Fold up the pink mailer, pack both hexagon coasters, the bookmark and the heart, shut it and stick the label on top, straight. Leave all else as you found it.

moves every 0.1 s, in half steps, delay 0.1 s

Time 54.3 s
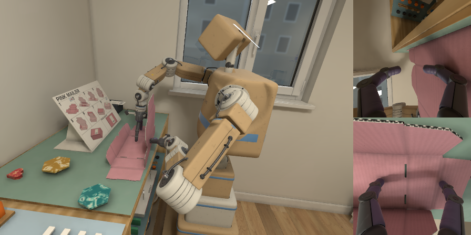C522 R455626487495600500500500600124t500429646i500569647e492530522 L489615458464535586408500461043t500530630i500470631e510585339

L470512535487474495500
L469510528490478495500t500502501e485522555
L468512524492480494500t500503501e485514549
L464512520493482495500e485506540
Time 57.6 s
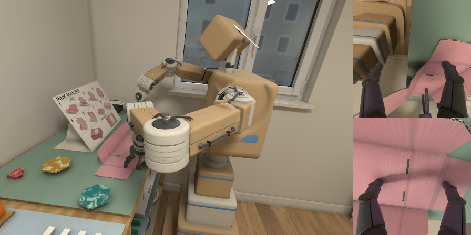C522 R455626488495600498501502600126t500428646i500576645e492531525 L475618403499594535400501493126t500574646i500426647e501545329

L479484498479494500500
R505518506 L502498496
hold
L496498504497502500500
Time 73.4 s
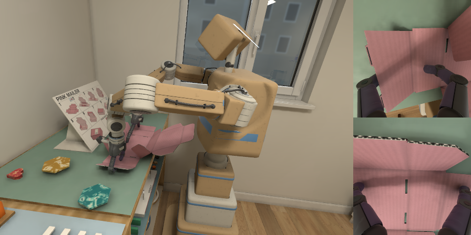C522 R446631489482598502511500599126t500399626i500603628e491535522 L447628413493598518513483598044t500531630i500470630e482532362

Ri500493505 L505458536
L507450534500500500500
L505448536i500508499
L507450537i500509498
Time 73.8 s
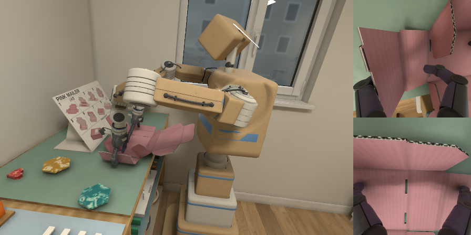C522 R446631489482598502511500599126t500398626i500603628e491535522 L448621419493598518513483598050t500531630i500464632e482528367

L507454540i500510498
Ri500493505 L508460547i500510498
L508466550
L507472553
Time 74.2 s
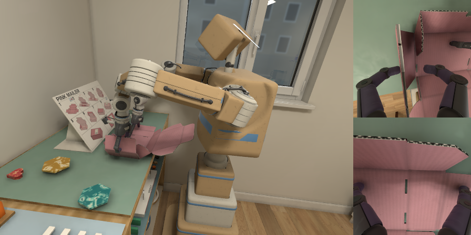C522 R446631489482598502511500599126t500398626i500603628e491535522 L449612427493598518513483598043t500531630i500471630e482523372

L509476554i500504500
Rt500505504 L509482557
L509490557i500502500
L509500557i500501500
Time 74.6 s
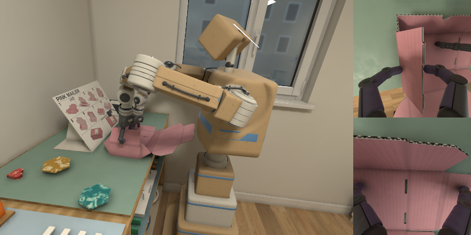C522 R446631489482598503511499599126t500398626i500602628e491535521 L450608438493598518513483598041t500531630i500473630e482521380

L507498537i500500501
L501480489e503484489
L493462442i500501500e507468445
L491452419i500500499
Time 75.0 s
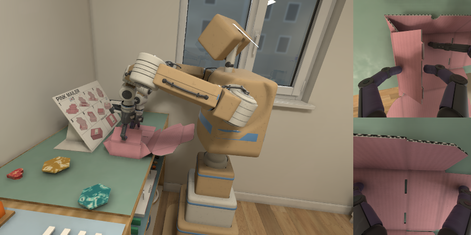C522 R446631490482598503511499599126t500398626i500602628e491535521 L450605441493598518513483598042t500531630i500472631e482521386

L492448420i500499499
Rt500506504 L492438432
L494442449i500498500
L497464473
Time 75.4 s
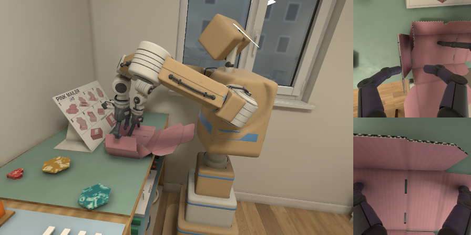C522 R446631489482598503511499599126t500398626i500602628e491535521 L449594425493598519513483598043t500531630i500471630e486513372

hold
hold
hold
hold
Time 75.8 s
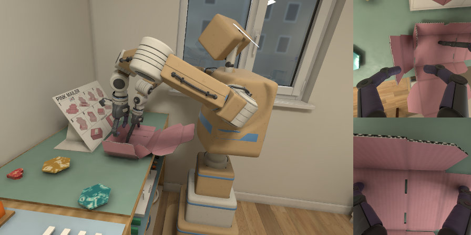C522 R446631489482598503511499599126t500398626i500602628e491535521 L448592423493598518513483598044t500531630i500470630e487511369

L506502548490498504500t500502501i500497502
L510506594481498509500t500505508i500485517
L512518617477498510500t500512515i500485516
Rt500506504 L511534604481498509500t500512513i500489511
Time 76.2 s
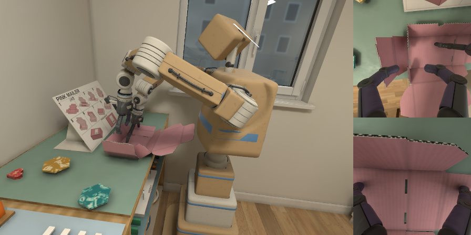C522 R446631489482598502511500599126t500398626i500603628e492535522 L449593435490599510513491599057t500534635i500461641e486510381

L509558573487498506500
L505578544
L504590526498500504500t500501500
Rt500506505 L502592517t500502500
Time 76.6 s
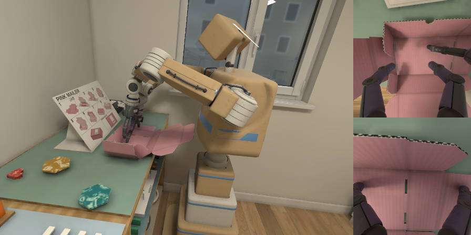C522 R446631489482598503511500599126t500398626i500602628e491535521 L450606448487599501511500599074t500545646i500454647e487517403

L504588513
L502580511
L502554509
L501530501
